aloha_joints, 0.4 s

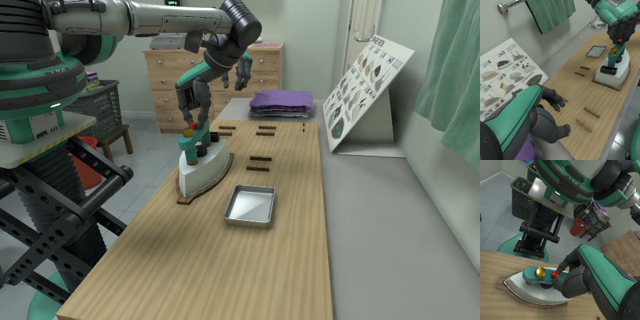R joints 106 15 -99 70 -45 98 78, 445 -3 152, -4 -5 -100, -94 35 2, 2, tips 15 34 124, 16 58 125, 6 45 63, -10 43 57, -22 42 51. L joints 129 92 -119 113 110 -56 -9, 451 312 155, -13 -23 -96, -87 49 0, 36, tips 15 -21 125, 24 -73 126, 7 -72 126, -10 -40 66, -21 -39 59. Torso joints 219. Base. Camera 669 -532 364, -21 85 -48, 98 21 -4
[2.251, 1.600, -2.078, 1.973, 1.923, -0.985, -0.154, 0.38, 0.015, -0.021, 0.125, 0.024, -0.073, 0.126, 0.007, -0.072, 0.126, -0.010, -0.040, 0.066, -0.021, -0.039, 0.059, 1.848, 0.256, -1.732, 1.227, -0.784, 1.708, 1.353, 0.03, 0.015, 0.034, 0.124, 0.016, 0.058, 0.125, 0.006, 0.045, 0.063, -0.010, 0.043, 0.057, -0.022, 0.042, 0.051, 0.219, 0.000, 0.000, 0.000]

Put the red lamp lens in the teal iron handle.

[2.251, 1.600, -2.078, 1.972, 1.923, -0.985, -0.154, 0.38, 0.015, -0.021, 0.125, 0.024, -0.073, 0.125, 0.007, -0.072, 0.126, -0.010, -0.040, 0.066, -0.021, -0.039, 0.060, 1.847, 0.256, -1.732, 1.227, -0.785, 1.707, 1.353, 0.10, 0.015, 0.030, 0.124, 0.015, 0.063, 0.125, 0.006, 0.045, 0.063, -0.010, 0.043, 0.056, -0.022, 0.042, 0.051, 0.219, 0.000, 0.000, 0.000]
